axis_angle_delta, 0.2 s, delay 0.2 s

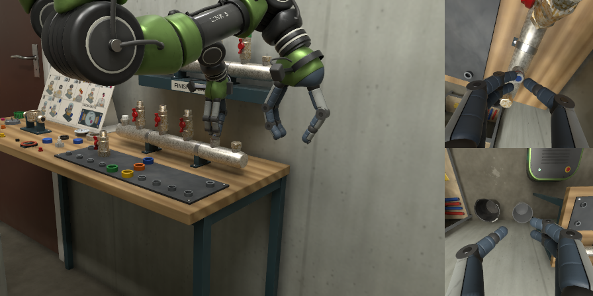R 380 -335 194, -1 0 -100, -8 100 0, 37, tips 0 -28 146, 12 27 147, -12 27 147. L 582 3 106, 0 0 -100, 96 29 0, 13, tips 0 16 144, 12 -12 145, -12 -15 146. Base. Camera -298 -688 375, 77 58 -28, 61 -79 3

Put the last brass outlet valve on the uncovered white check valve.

right position: -0.1 0.0 0.1; rotation: -0.13 -0.99 -0.05 0.1; thumb: 0.0 0.0 0.0; index: 0.0 0.0 0.0; middle: 0.0 0.0 0.0
left position: -4.6 2.6 3.5; rotation: -0.04 -0.02 1.00 0.5; gripper: 2.8; thumb: 0.0 0.8 0.1; index: 0.0 -1.1 0.2; middle: 0.0 -0.7 0.1
base: 0.0 0.0 0.0
